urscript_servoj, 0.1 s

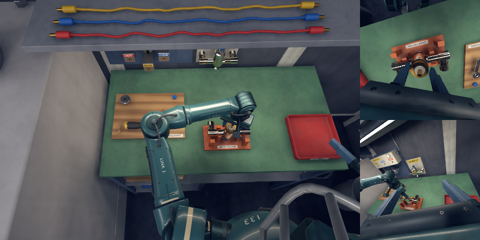R joints 35 56 10 144 -103 76 33, 393 -202 386, 79 54 -29, 53 -84 -12, 110. L joints 92 29 -91 95 -88 89 -129, 472 93 136, 0 -1 -100, 25 97 0, 49. Torso joints 422. Base. Camera 88 240 994, 40 7 -91, 19 -98 1
servoj([0.6164, 0.9841, 0.1695, 2.5138, -1.7970, 1.3267, 0.5688]) # right
rq_move(0) # right
servoj([1.5998, 0.4999, -1.5878, 1.6533, -1.5440, 1.5608, -2.2453]) # left
rq_move(141) # left
set_torso([0.422])
set_base([0.000, 0.000, 0.0000])

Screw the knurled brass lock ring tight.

servoj([1.5985, 0.4972, -1.5854, 1.6535, -1.5476, 1.5624, -1.7363]) # left
set_base([0.000, 0.000, -0.0001])
